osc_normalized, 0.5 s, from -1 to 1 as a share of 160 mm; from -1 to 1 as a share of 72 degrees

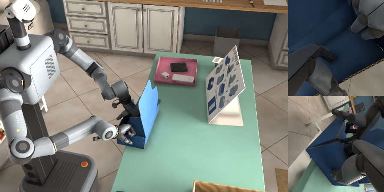R 571 -84 823, 49 4 -87, 1 100 6, 5, tips 15 40 122, 25 61 123, 6 62 125, -14 43 55. L 518 50 818, -33 -1 -94, -94 -6 33, 96, tips 17 11 122, 29 -103 125, 6 -106 124, -13 -40 66. Base. Camera 913 -1076 1985, -20 74 -64, 97 25 -2

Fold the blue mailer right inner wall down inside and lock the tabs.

[0.000, 0.000, 0.000, 0.000, 0.000, 0.000, 1.00, 0.004, 0.037, -0.022, -0.004, -0.039, -0.008, 0.000, -0.072, -0.035, 0.000, -0.012, 0.037, 0.001, 0.025, 0.286, -0.017, -0.065, -0.006, -0.99, 0.000, 0.000, 0.000, 0.000, -0.013, -0.001, 0.000, 0.006, 0.002, 0.000, 0.000, 0.000, 0.000, 0.000, 0.000]
